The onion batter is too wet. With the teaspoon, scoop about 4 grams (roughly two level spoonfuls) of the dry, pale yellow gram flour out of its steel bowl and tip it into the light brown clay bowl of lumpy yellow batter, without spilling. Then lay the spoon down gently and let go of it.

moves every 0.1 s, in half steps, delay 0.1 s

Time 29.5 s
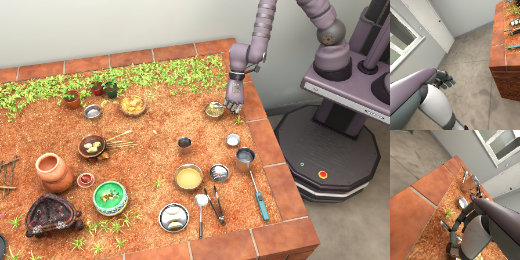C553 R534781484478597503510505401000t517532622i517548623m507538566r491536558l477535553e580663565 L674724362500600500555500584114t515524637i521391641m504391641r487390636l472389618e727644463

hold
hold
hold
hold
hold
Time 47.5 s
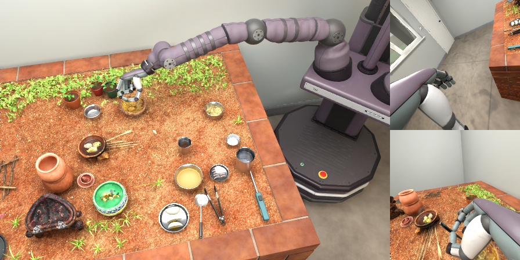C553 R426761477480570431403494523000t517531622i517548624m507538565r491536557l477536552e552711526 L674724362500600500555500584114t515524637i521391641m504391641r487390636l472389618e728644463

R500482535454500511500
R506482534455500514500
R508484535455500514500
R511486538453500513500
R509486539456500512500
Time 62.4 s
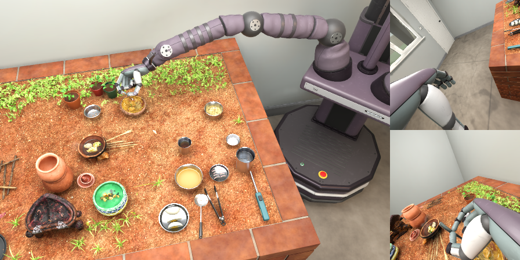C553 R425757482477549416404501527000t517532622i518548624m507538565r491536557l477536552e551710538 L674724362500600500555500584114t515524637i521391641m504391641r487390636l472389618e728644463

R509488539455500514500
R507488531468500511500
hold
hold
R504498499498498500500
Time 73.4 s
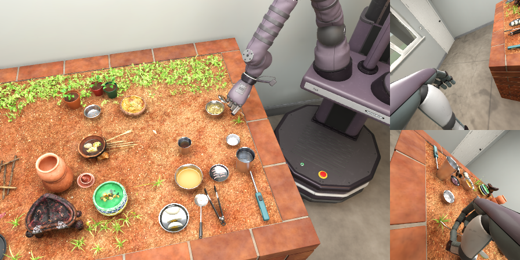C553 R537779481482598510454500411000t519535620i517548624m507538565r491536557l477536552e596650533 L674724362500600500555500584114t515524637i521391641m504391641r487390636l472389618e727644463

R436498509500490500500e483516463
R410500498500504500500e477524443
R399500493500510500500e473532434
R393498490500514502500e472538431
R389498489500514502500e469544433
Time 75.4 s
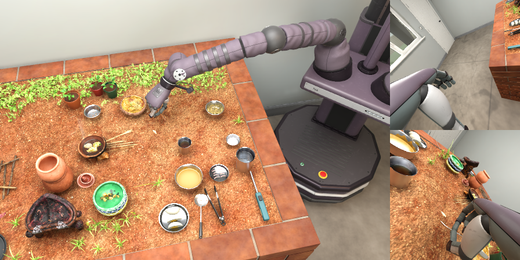C553 R455779475487598512433500426000t518535620i517547623m507538565r491536557l477536552e564703501 L674724362500600500555500584114t515524637i521391641m504391641r487390636l472389618e728644463

R456482495479520493500
R476474504470518488500
R489468510464516487500
R491466510462520486500
R488470505464526489500
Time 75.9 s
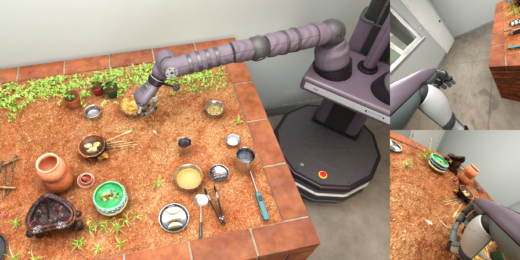C553 R446776474495600497423494437000t518535621i517547623m507538565r491536557l477536552e555720512 L674724362500600500555500584114t515524637i521391641m504391641r487390636l472389618e728644463

R483474502467532492500
R479476501471536493500
R475478500473538493500
R473480501473540493500
R470480503474540496500
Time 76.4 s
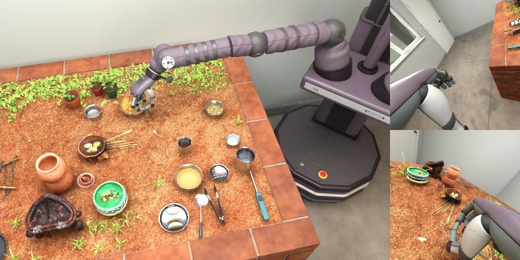C553 R441770473498596472408487462000t518535621i518547623m507538565r491536557l477536552e554720517 L674724362500600500555500584114t515524637i521391641m504391641r487390636l472389618e727644463

R472480503474540496500
R472480505474538496500
R473480508474538496500
R473482510475538494500
R475480510475538494500
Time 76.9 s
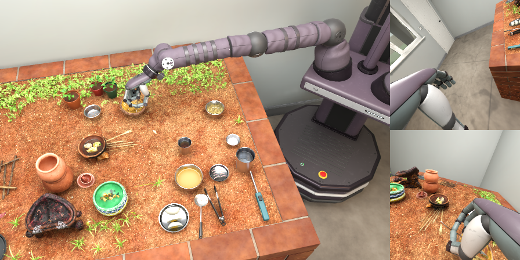C553 R435767473492590456401487490000t518535621i518547623m507538565r491536557l477536552e554720517 L674724362500600500555500584114t515524637i521391641m504391641r487390636l472389618e727644463

R476480515473538493500
R475478518468534494500
R476478523462528495500t499505499i503489491
R477478525459520498500
R481478526456512501500
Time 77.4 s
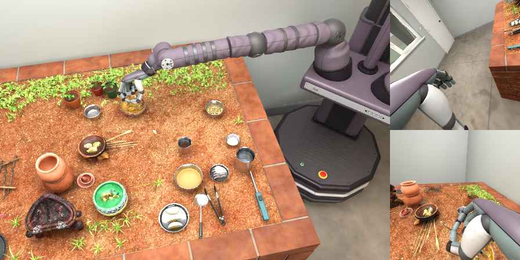C553 R428762475483578440402493519000t518535621i518547623m507538565r491536557l477536552e553721518 L674724362500600500555500584114t515524637i521391641m504391641r487390636l472389618e728644463

R488478530455506505500
R496482534453502507500
R501484535454500509500
R506486534454500511500
R508486535453500513500
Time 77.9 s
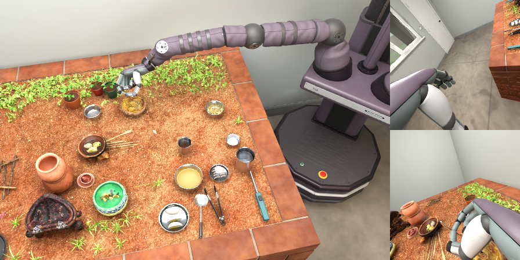C553 R425757481477551417403498525000t518535621i518547623m507538565r491536557l477536552e551715529 L674724362500600500555500584114t515524637i521391641m504391641r487390636l472389618e727644463

R511488538453500513500
R510490535460500513500
R508492525475500508500
hold
hold
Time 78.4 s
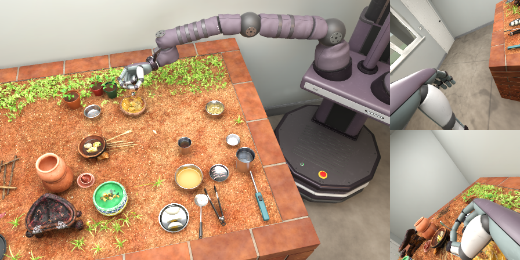C553 R426755487474524407404498527000t518535621i518547623m507538565r491536557l477536552e550714541 L674724362500600500555500584114t515524637i521391641m504391641r487390636l472389618e727644463

hold
hold
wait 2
R504496501
hold
R504494501
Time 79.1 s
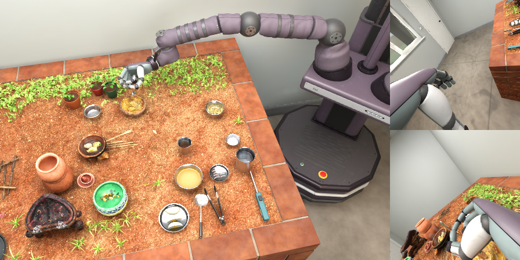C553 R426754488474523406404498526000t518535621i518547623m507538565r491536557l477536552e550714541 L674724362500600500555500584114t515524637i521391641m504391641r487390636l472389618e727644463

hold
hold
hold
R525492492512504495500
R545486484526506488500
R564484477536508486500e540368463
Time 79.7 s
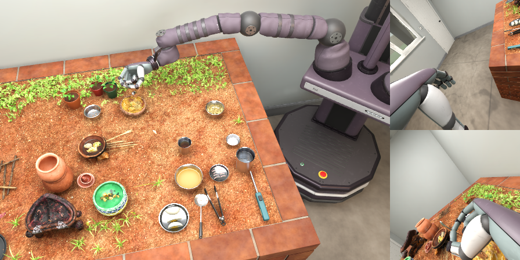C553 R426755488474524407404498527000t518535621i518547623m507538565r491536557l477536552e550712541 L674724362500600500555500584114t515524637i521391641m504391641r487390636l472389618e727644463

R567492478541508485500
R565506479543508486500
R561512478545506486500
R559518480546504489500
R557522479545502493500
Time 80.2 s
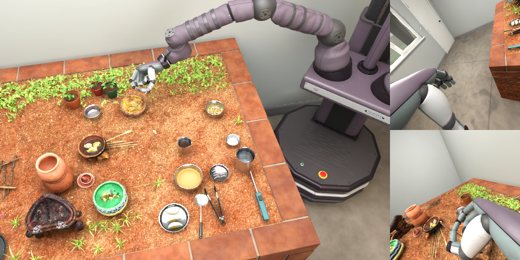C553 R441756483473555421406500533000t518535621i518547623m507538565r491536557l477536552e561685528 L674724362500600500555500584114t515524637i521391641m504391641r487390636l472389618e727644463

R557526479545502495500
R557530479545500495500
R559532480547498495500
R558534482546496497500
R560536484546496497500
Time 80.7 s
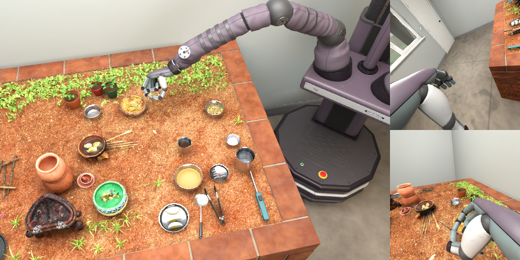C553 R453764480476579444405493532000t518535621i518547623m507538565r491536557l477536552e572681507 L674724362500600500555500584114t515524637i521391641m504391641r487390636l472389618e727644463

R564542485546494497500
R567548486546492497500
R565554487546490499500
R554562491545492503500
R537566493542496506500
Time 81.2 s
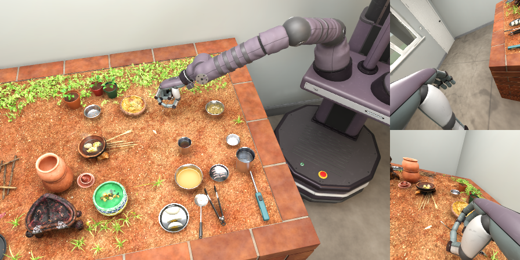C553 R467775478479594472404485523000t518535621i518547623m507538565r491536557l477536552e585688485 L674724362500600500555500584114t515524637i521391641m504391641r487390636l472389618e728644463

R522562495537500509500
R509554496531500510500
R505542497521500507500
R502530499512500503500
R500516500t498505499i503489490
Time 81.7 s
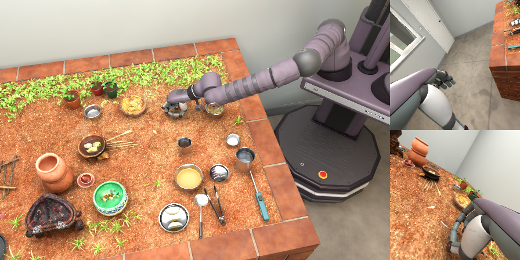C553 R470787478474596494405475517000t518535621i518547623m507538565r491536557l477536552e592705472 L674724362500600500555500584114t515524637i521391641m504391641r487390636l472389618e728644463

R500506502502500500500
hold
Ri502490493
R502498500
Rt500505499i501493496
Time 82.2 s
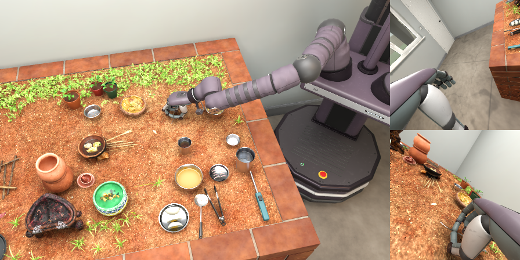C553 R470789478473596496405474517000t516533622i518545621m507538565r491536557l477536552e593708471 L674724362500600500555500584114t515524637i521391641m504391641r487390636l472389618e728644463

R504498501t500502499i500498498
R504498501t500499500i499501500
R506498501t500497500i500504500
R506498500t500495501i500505500
R506498500t500488499i498515500m500498506r500498505l501498504
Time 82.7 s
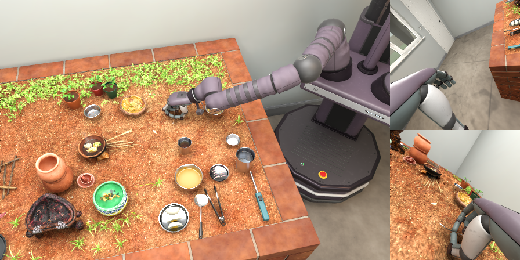C553 R471789478473596496405474517000t515530622i518548621m507538565r491536557l477536552e593708470 L674724362500600500555500584114t515524637i521391641m504391641r487390636l472389618e728644463

R506498500t500491499i498513501m500497509r500498506l501496507
R506498501t500496499m499497509r500498506l501497508
Ri499502501m499500508r500499507l500499506
R504498501i500500501r500498506l500499504
Rm500501504r500499505
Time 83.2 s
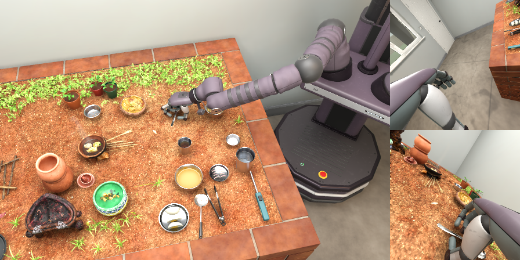C553 R472789478473596496405474517011t515522621i516562622m507534576r491534565l478532560e594708470 L674724362500600500555500584114t515524637i521391641m504391641r487390636l472389618e728644463

Rr500499502
R501498502
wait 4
R500498502
hold
hold
hold
R500480502499500496500
R500462502498498491500t500494500i499506500
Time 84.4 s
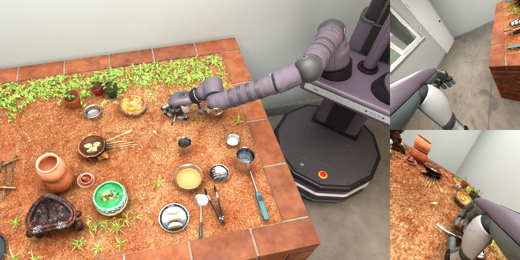C553 R472789478474596496405475517011t515522621i516562623m507535580r491532570l478531562e594708470 L674724362500600500555500584114t515524637i521391641m504391641r487390636l472389618e728644463

R502438507499492489500t499491500i499509500
R509426513501486488500
R515412522503480486500t500497500
R519404532506478485500e496396559
R525400539506478483500e501400564
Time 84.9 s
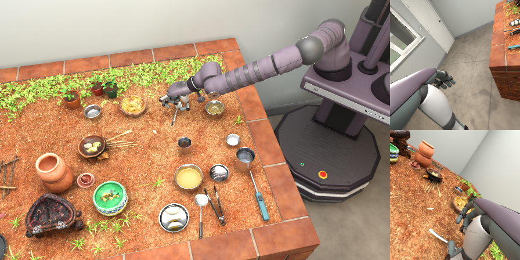C553 R474773481483599496402484507024t515514622i515571623m507535580r491532570l478531562e592688480 L674724362500600500555500584114t515524637i521391641m504391641r487390636l472389618e728644463

R528404544506478483500e505408563
R531410549506480483500e509416564
R533416549504482484500e512426559
R534424552504486484500e513438555
R533434549503488486500
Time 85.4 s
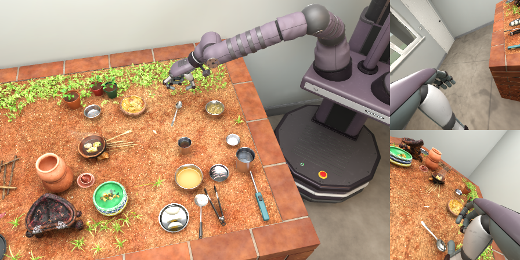C553 R480755491495600498400494493024t515514622i515571623m507535580r491532570l478531562e594672491 L674724362500600500555500584114t515524637i521391641m504391641r487390636l472389618e727644463

R524454535504492491500
hold
hold
hold
hold
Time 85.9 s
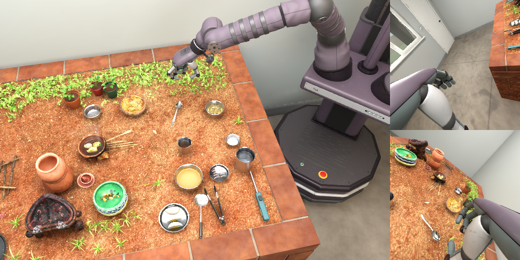C553 R484748496500600500401500488024t515514622i515571623m507535580r491532570l478531562e596665497 L674724362500600500555500584114t515524637i521391641m504391641r487390636l472389618e727644463

hold
hold
hold
hold
hold
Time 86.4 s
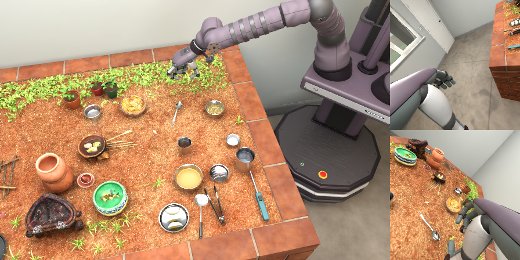C553 R484748496500600500401500489024t515514622i515571623m507535580r491532570l478531562e596665497 L674724362500600500555500584114t515524637i521391641m504391641r487390636l472389618e727644463

hold
hold
hold
hold
hold
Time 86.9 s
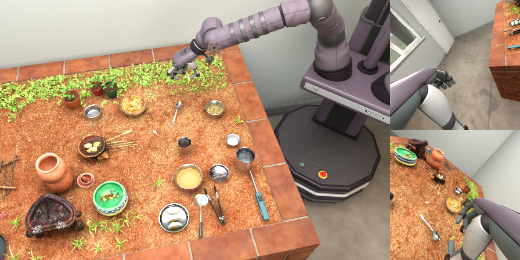C553 R484748496500600500401500489024t515514622i515571623m507535580r491532570l478531562e596665497 L674724362500600500555500584114t515524637i521391641m504391641r487390636l472389618e727644463

done
